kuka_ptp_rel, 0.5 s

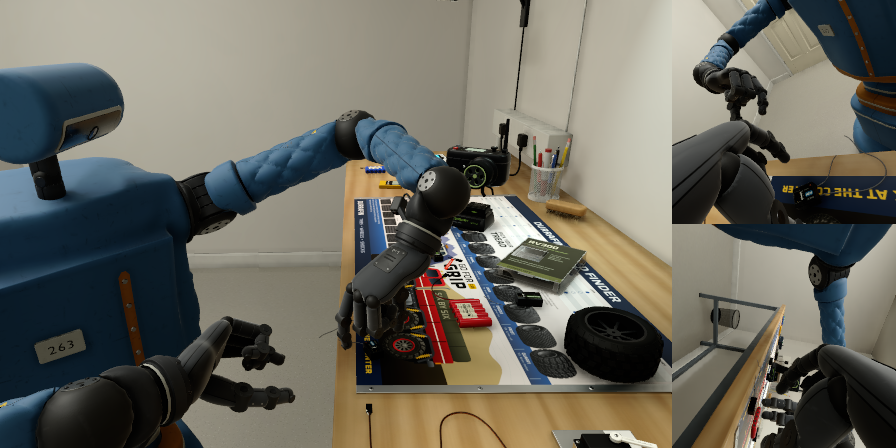R joints 103 25 -91 95 -23 33 45, 522 115 963, 39 81 -44, -84 51 20, 28, tips 17 15 124, 26 77 125, 6 44 75, -13 41 67. L joints -39 129 50 89 150 -73 -81, 533 276 945, 1 -1 -100, 18 98 0, 45, tips 17 -5 123, 27 -88 125, 6 -44 74, -13 -40 67. Torso joints 208. Camera 907 -133 1333, -69 63 -37, 68 73 -3

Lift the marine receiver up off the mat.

R: PTP_REL {A1 -0.13, A2 -0.03, A3 0.00, A4 -0.09, A5 0.00, A6 0.05, A7 -0.09}
R: GRIP(28.1)
L: PTP_REL {A1 5.15, A2 -4.61, A3 -1.03, A4 4.18, A5 -4.28, A6 6.12, A7 16.01}
L: GRIP(48.0)
